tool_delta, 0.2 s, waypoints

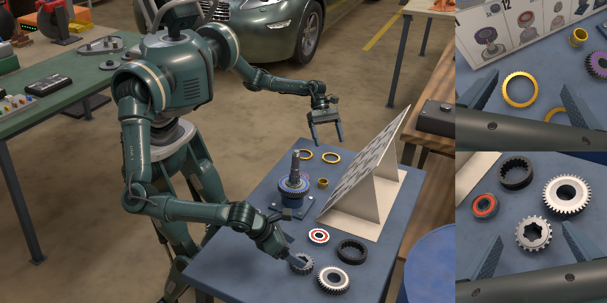R 173 887 880, 70 70 13, 19 -1 -98, 84. L 370 877 1434, 20 72 -67, -96 0 -29, 88. Base. Camera 1756, -1 54 84, 100 1 0

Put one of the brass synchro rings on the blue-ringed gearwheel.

R500500500 L482491502501500499500 B500500500
